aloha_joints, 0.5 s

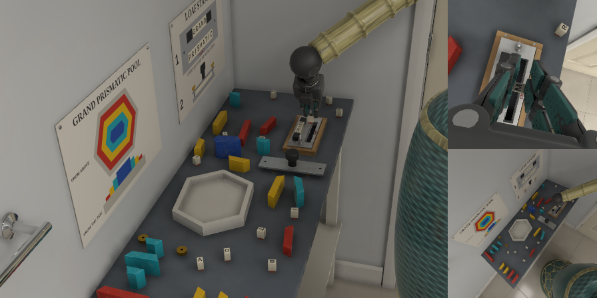R joints 132 42 43 122 -95 -82 -45, 668 -291 944, 22 -46 -86, -91 -43 0, 17. Torso joints 563. Base. Camera -259 1017 1791, 60 -60 -52, -73 -68 -5
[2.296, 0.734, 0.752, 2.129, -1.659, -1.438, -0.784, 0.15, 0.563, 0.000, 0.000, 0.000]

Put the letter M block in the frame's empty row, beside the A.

[2.282, 0.729, 0.752, 2.142, -1.660, -1.431, -0.759, 0.12, 0.562, 0.000, 0.000, 0.000]
